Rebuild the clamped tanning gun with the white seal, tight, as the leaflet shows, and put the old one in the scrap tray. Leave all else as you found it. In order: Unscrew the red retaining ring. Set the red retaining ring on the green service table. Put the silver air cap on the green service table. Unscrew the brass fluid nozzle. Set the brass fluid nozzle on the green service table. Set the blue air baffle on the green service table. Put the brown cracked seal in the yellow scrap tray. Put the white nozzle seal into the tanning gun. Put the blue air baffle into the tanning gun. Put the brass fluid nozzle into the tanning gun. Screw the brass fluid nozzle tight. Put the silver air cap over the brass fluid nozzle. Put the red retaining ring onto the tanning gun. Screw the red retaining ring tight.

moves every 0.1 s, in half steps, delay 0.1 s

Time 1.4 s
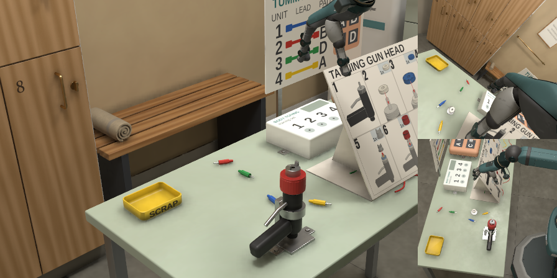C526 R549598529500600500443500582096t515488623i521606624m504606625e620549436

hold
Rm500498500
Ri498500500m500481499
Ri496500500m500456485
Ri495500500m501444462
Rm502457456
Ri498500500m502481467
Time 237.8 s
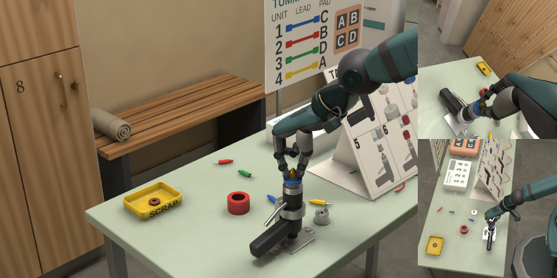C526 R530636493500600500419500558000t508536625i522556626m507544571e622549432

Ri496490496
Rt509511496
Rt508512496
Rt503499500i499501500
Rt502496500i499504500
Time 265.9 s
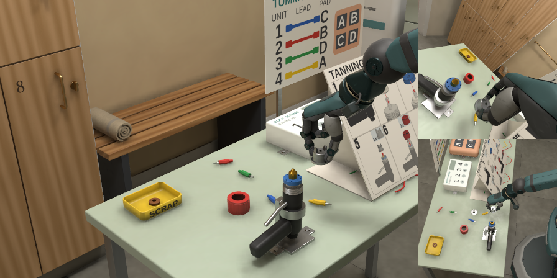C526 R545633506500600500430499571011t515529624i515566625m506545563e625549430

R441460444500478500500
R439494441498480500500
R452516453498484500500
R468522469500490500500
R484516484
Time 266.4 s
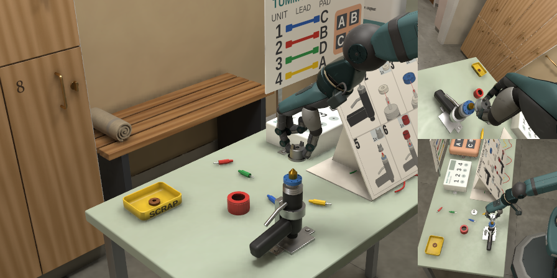C526 R532627494500600500419500559011t515529624i515566625m506545563e626549429

R493506493
hold
R498500498500500500500
hold
hold
R500504498
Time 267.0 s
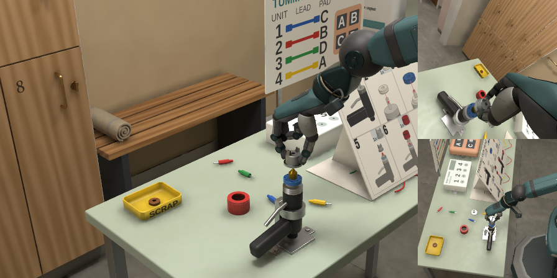C526 R530629493500600500419500558011t515529624i515566625m506545563e625549430

R500512498
R500518498
R500520500500500500500
R500518500t500509498
R500518500
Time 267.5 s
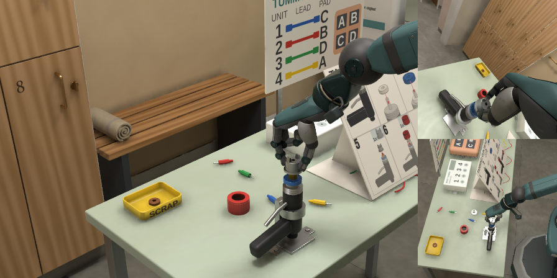C526 R530632492500600500418500558011t515529624i515566625m506545563e624549431

R500516500
R500514500
R500508500
R500504500
hold
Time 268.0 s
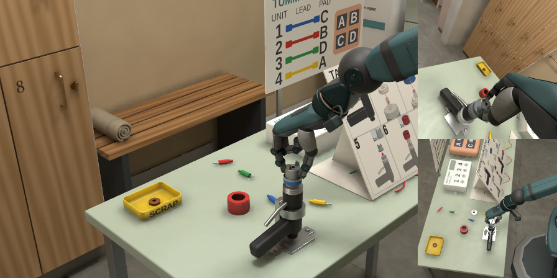C526 R530636492500600500418500558011t515529624i515566625m506545563e623549432

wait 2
Rt500504499i501496499
Rt500499500i500501500
Rt500497500i500502500
Rt500496500i500504500
Rt500490500i500509500m500499503
Ri500508500m500499507
Ri500505500m500498507
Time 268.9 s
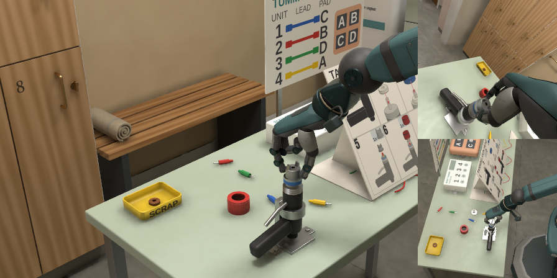C526 R530636492500600500418500558018t515525624i515571625m506544563e623549432

Rm500500506
Rm500500505
hold
hold
Rt500501500m500500501
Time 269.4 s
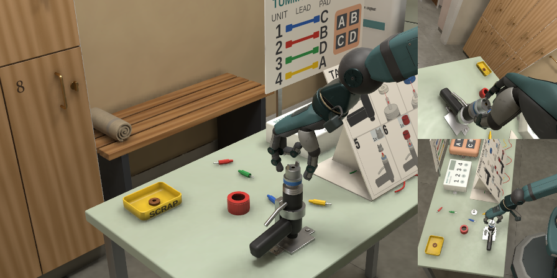C526 R530636492500600500418500558026t515518624i515576625m506543573e623549432

Rt500505500i500496500
hold
hold
Rt500503500i500496500
Rt500503500
Rt500503500i500496500
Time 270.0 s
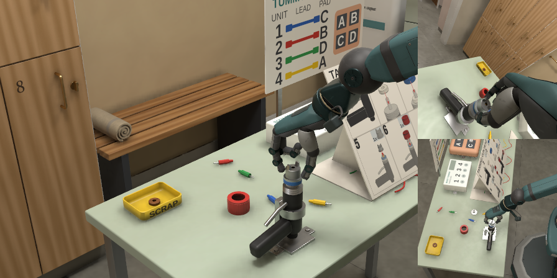C526 R530636492500600500418500558019t515523624i515572625m506543574e623549432

Rt500503500i500497500
Rt500503500i500496500
Rt500503500
Rt500504500i500496500
Ri500499500
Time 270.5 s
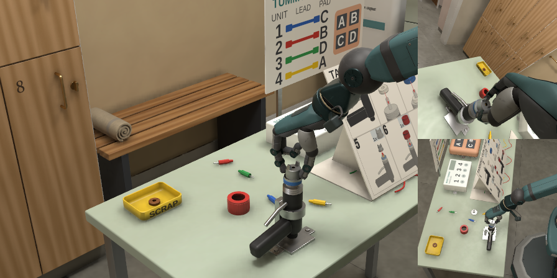C526 R530636492500600500418500558012t515527624i515567625m506543574e623549432

Rt500502500i500498500
Rt500504499i500496499m500500498
Rm500500497
Rt500505499i501494499m500500497
Rm500500497
Rm500500497
Rm500500497
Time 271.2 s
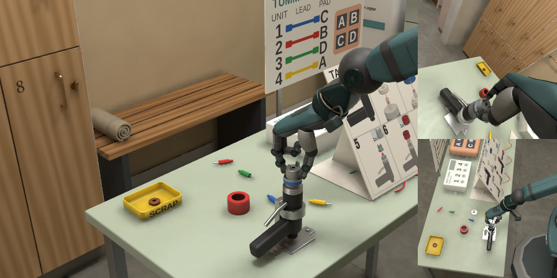C526 R530636492500600500418500558011t515528624i516565625m507543570e623549432

Rm500500497
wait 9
Rm500500501
Rt500498500i500502500m500500502
Rt500495500i500505500m500500503
Rm500500503
Rt501497500i499503500m500500503
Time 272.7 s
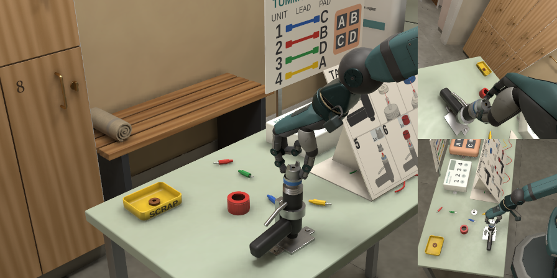C526 R530636492500600500418500558015t515525624i516568625m507543569e623549432

Rt502499500
Rm500500502
Rt501502500i500497500
Rt500506499i500493499m500500502
Rt500510499i501490499
Rt498509499i501491499
hold
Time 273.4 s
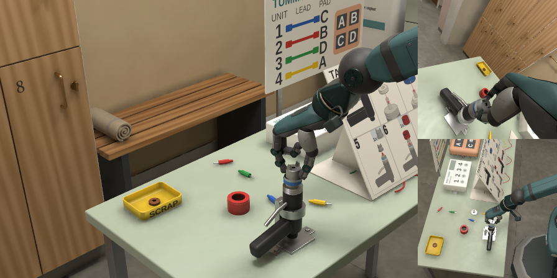C526 R530636492500600500418500558012t517528624i515566625m507543573e623549432

hold
hold
Rm500501501
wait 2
Rt499506498i502493498
hold
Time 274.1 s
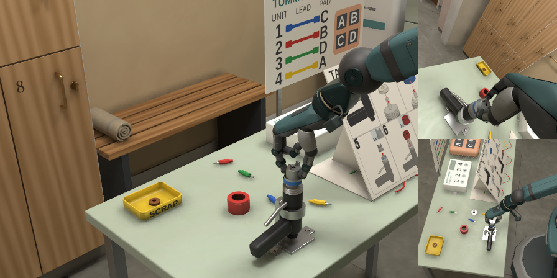C526 R530636492500600500418500558011t515528625i515565626m507544574e623549432

Rt500506499i501494499
Rt501503499i500498499
Rt501498500i500503500
Rt500496500i500505500
Rt500496500
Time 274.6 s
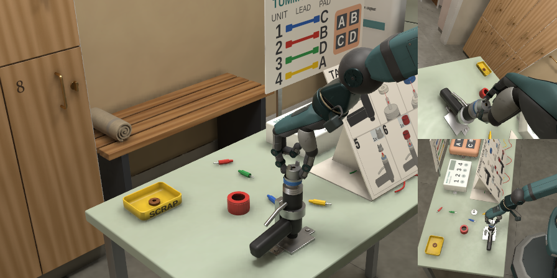C526 R530636492500600500418500558012t515527624i516566625m507544574e623549432

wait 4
Ri499500500
hold
Rt500498500i499502500
R500486500t501486500i500514500
R500466500t501485500i500515500
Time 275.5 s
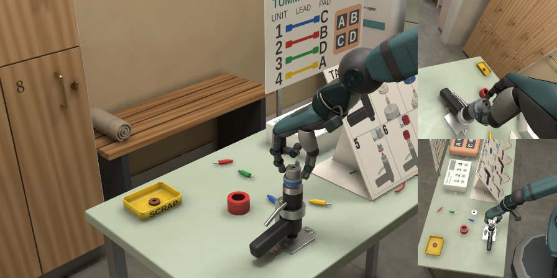C526 R530636492500600500418500558018t514524624i515570626m507544574e623549432

R500444502
R497428506t500494500
R478438527500502500500
R454462554500504500500
R436486574500506500500
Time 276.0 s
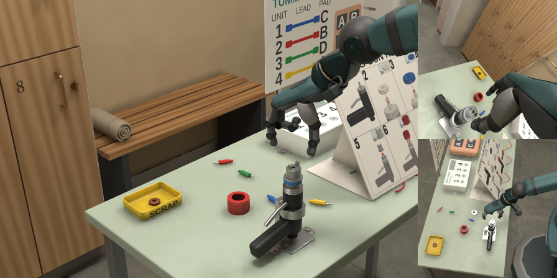C526 R530623493500600500419500558041t515509624i515585626m507544574e624549431

R433496580500506500500
R437512578500506500500
R442532573
R451558562502504502500
R461578549
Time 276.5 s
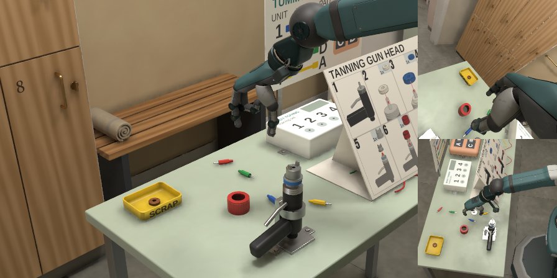C526 R514622512501600499422501562041t515508624i515585626m507544574e605552446

R473592533
R483598522
R490594515
R495584507
R497568504500500500500
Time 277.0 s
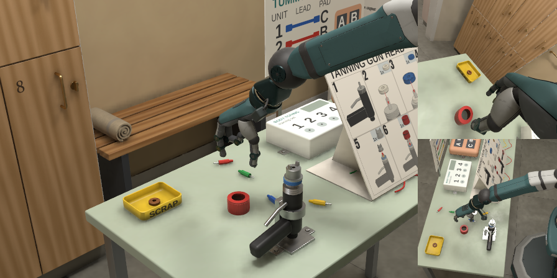C526 R505643522500600500422500563041t515508624i515585626m507544574e593558456

R500552502
R500530500
hold
hold
R502500500
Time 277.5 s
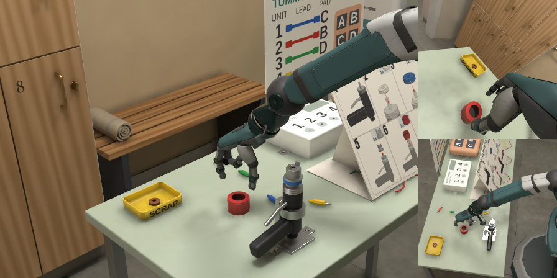C526 R505657523500600500422500563041t515508624i515585626m507544574e589561459

hold
R500516500
R500536500
R502550502
R502548502
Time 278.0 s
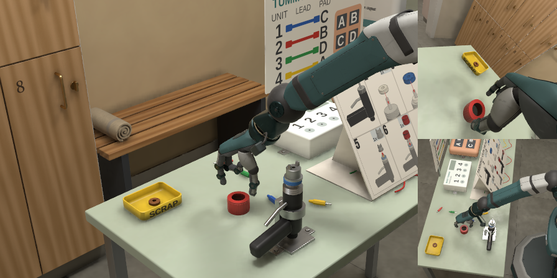C526 R505661523500600500423500563041t515508624i515585626m507544574e588562460

R502536500
R502524500
R500512500
hold
hold
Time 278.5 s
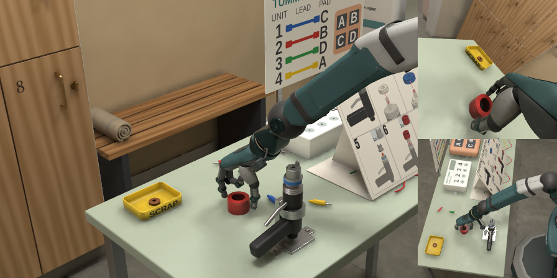C526 R505669523500600500423500563041t515508624i515585626m507544574e585564463

Rt500503500i500499500
Rt500506500i500496500
hold
Rt500504500i500496500
Rt500503500i500496500
Rt500503500i500495500
Rt500503500i500495500
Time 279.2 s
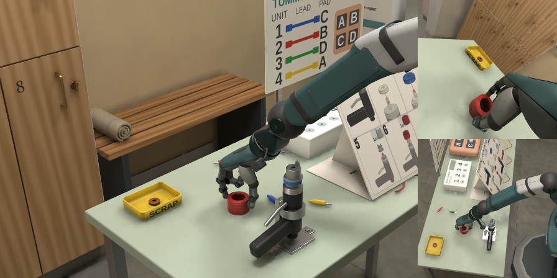C526 R505669523500600500423500563034t515514624i515581626m507544574e585564463

Rt500504500i500494500
Rt500504500i500494500
Rt500501500i500497500
Rt501506499i501494499m500500499
Rt501510499i501490498m500500497
Rt501511499i501490498
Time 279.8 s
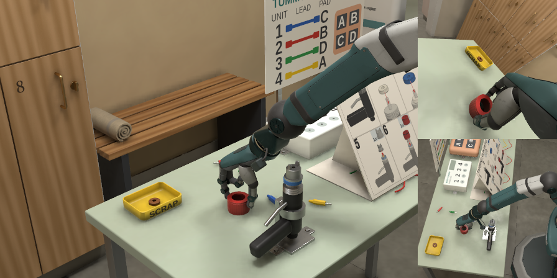C526 R505669523500600500423500563028t515516625i515575626m507544574e585564463

Rt501512498i501488498m500500497
Ri501489498m500500497
Rt501512498m500500497
Rm500500497
hold
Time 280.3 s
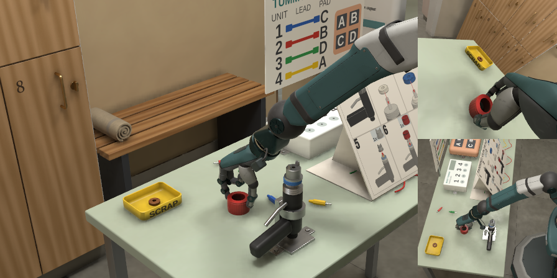C526 R505669523500600500423500563027t515517624i515574626m507544569e585564463

R502488500m500500497
R502470500
R500448500
R500430500m500500497
R500414498
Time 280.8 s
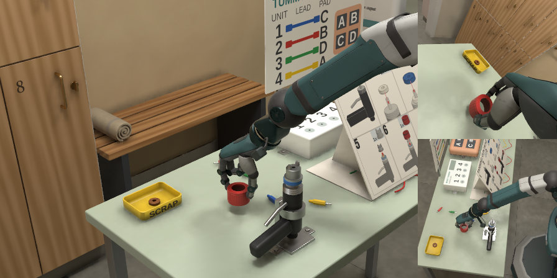C526 R505662523500600500423500563027t515517624i515574626m507544565e587563461

R502402498
R507398493
R512396487
R519400478
R524404469500498500500
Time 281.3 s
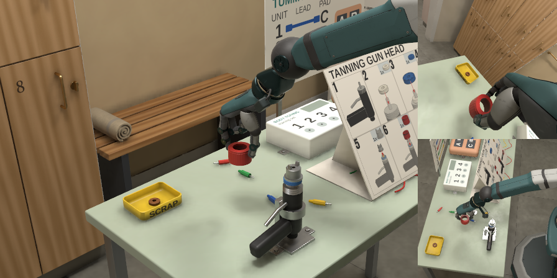C526 R507636521500600500423500563027t515517624i515574626m507544563e596556454

R536420454
R550440440500496500500
R560464429
R565486422498496498500
R560502425498494498500
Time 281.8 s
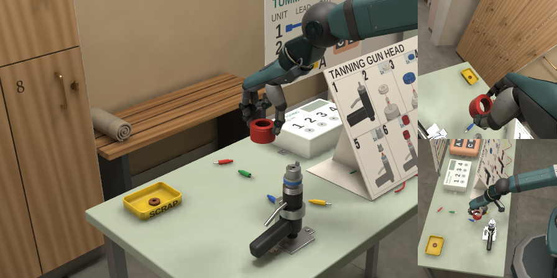C526 R519619507499600501421499561027t515517624i515574626m507544563e611550440

R551510434
R539514451498496500500
R527518467
R512514483
R503508492
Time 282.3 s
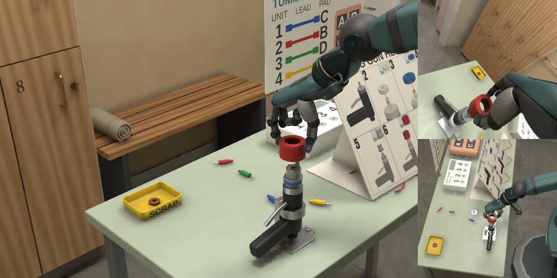C526 R530622494499600500419499559027t515517624i515574626m507544563e626549430

R500502498500498498500
hold
R500500500500500500500
hold
R500508500
R500520500
